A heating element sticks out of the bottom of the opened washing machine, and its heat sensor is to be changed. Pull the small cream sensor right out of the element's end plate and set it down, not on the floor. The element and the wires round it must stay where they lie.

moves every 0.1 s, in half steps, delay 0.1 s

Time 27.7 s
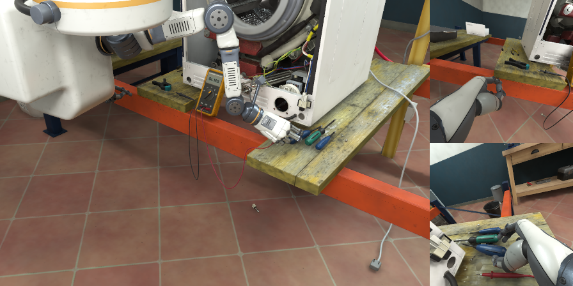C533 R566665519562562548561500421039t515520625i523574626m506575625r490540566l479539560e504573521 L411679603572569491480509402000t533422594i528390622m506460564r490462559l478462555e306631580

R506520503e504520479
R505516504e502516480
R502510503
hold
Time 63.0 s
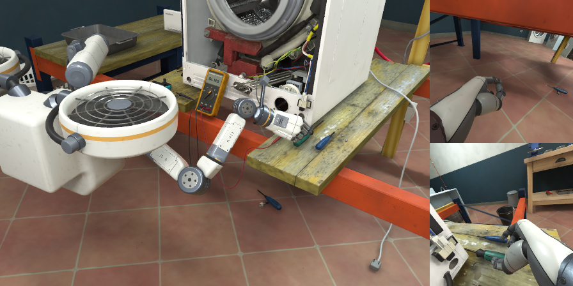C533 R571662518554564555577489437027t514518624i515575625m507543574r490540566l479539560e487682478 L411751603572569491480509402000t533422594i528390622m506460564r490462559l478462555e307703579

Rt501500500i500501500
Rt500497501i501505501m499500504
Rt500488502i503515502m498505522
Rt500478500i505520501m498528543
Rt501476498i507522498m501552543
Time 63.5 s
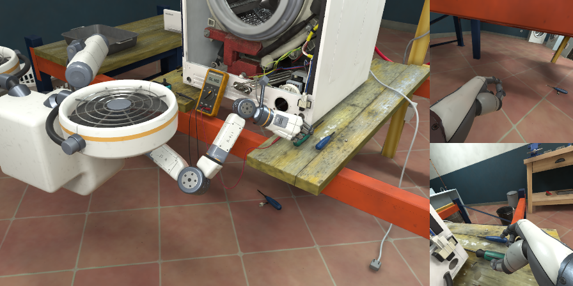C533 R572662518554564555577489437049t515506626i518591627m505549599r490540566l479539560e487682478 L411751603572569491480509402000t533422594i528390622m506460564r490462559l478462555e307703579

Rt501482497i504512498m502552526
Ri504509498m501536507
Rt500496499m500517500
hold
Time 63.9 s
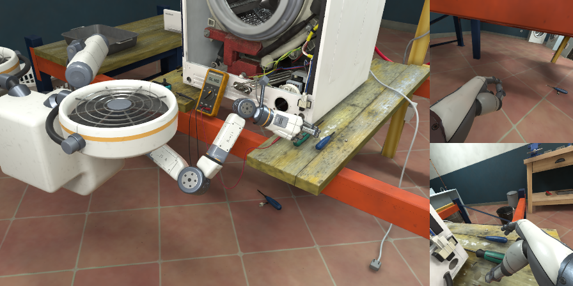C533 R572662518554564555577489437096t515489623i523605624m507602625r490540566l479539560e487682478 L411751603572569491480509402000t533422594i528390622m506460564r490462559l478462555e307703579

Rm500503500
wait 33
R500502500t500514501i500488501m500491500
R500506500t500517501i500484501m500488500
R498508501t500515501i500487500m500488500
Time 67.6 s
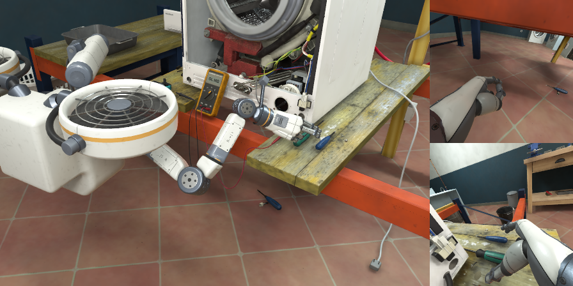C533 R572662518554564555577489437096t515491624i524602625m506604625r490540566l479539560e487682478 L411751603572569491480509402000t533422594i528390622m506460564r490462559l478462555e307703579

R498508501500502500500t500513500i500488500m500488500
R498508501t500514500i500487500m500488500
R498508501t500512500i500487500m500488500
R498508501t500503500i500495500m500488500
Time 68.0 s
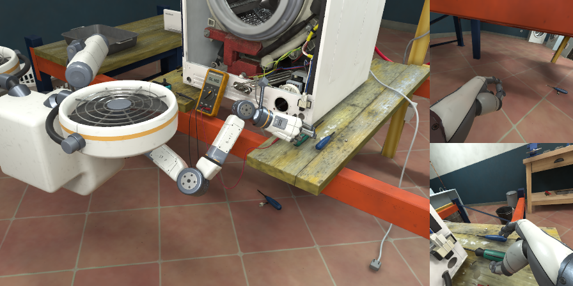C533 R571663518554564554576489436059t515511624i524583625m506588625r490540566l479539560e487683477 L411751603572569491480509402000t533422594i528390622m506460564r490462559l478462555e307703579

R498508501t500502500i500496500m500495500
R498508501500502500500t500502500m500495500
R499508503m500497500
R499508503t500503500i500498500
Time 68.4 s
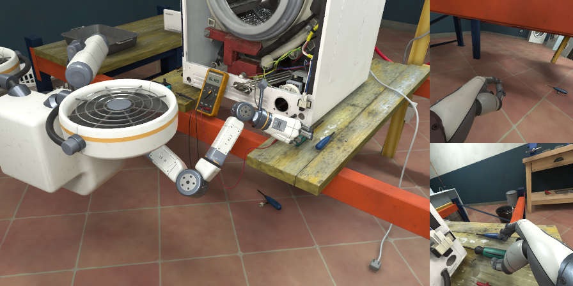C533 R571665518555564554576489436045t515517624i524576625m506578625r490540566l479539560e486684477 L411751603572569491480509402000t533422594i528390622m506460564r490462559l478462555e307703579

R498508501t500511498i499493499m500494498r500501498l500501498
R498508501t500504500i500498500m500498500r500501500l500500499
R498508501t500498500i500502500m500501500r500500501l500500501
R498510501m500503501l500500501
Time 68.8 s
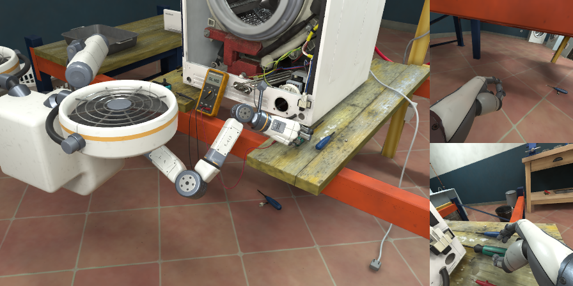C533 R571667518555564554576489436032t515524623i523571625m506572624r490540565l479539558e485684477 L411751603572569491480509402000t533422594i528390622m506460564r490462559l478462555e307703579

R500510500
R500510500
R500510500
R500510500e496500493
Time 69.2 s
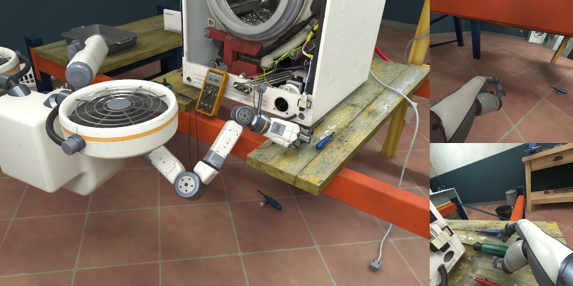C533 R570669519555564554576489436040t515519624i524575625m506575625r490540566l479539559e484686476 L411751603572569491480509402000t533422594i528390622m506460564r490462559l478462555e307703579

R502510499500502500500
R500510500
R500510500
hold
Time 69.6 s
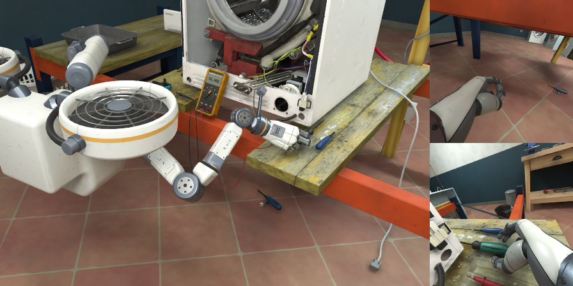C533 R570672518555564553575489435041t515519624i524575625m506575625r490540566l479539559e483686475 L411751603572569491480509402000t533422594i528390622m506460564r490462559l478462555e306703580

hold
hold
R501500502t500505500i500496500m500495500
R503500505
Ri500496500m500495500
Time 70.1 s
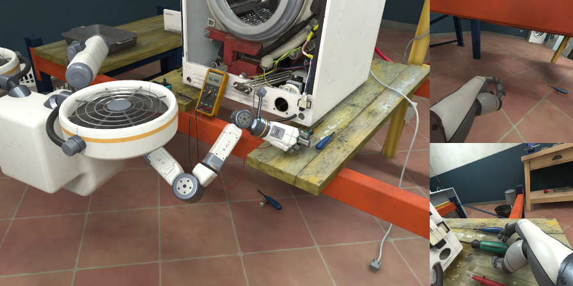C533 R571672519555564553575489435036t515521624i524573625m506572625r490540566l479539559e483686476 L411751603572569491480509402000t533422594i528390622m506460564r490462559l478462555e306703580

Rt500503500i500496500m500495500
Rt500503500i500496500m500495500
Ri500496500m500495500
Rt500498500i500496500m500500499
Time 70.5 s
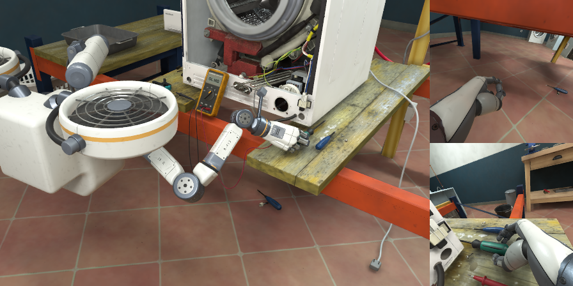C533 R571672519555564553575489435028t515525624i524568625m506567625r490540566l479539559e483686476 L411751603572569491480509402000t533422594i528390622m506460564r490462559l478462555e306703580

Ri500496500m500501500
Ri500496500
Ri500496500
Ri500495500
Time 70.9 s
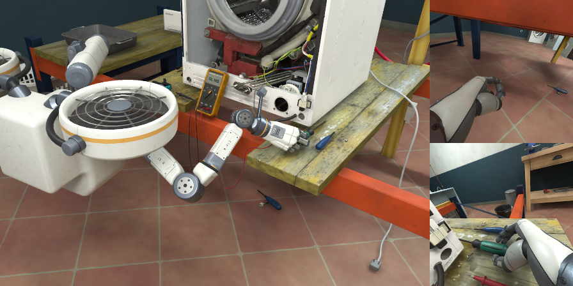C533 R571672519555564553575489435028t515523624i524563625m506567625r490540566l479539559e483686476 L411751603572569491480509402000t533422594i528390622m506460564r490462559l478462555e306703580

Ri500497500
Rt500504499i500500499m500498499
Rt500503500i500503500m500500499
Rt500499500i500509500m500504500
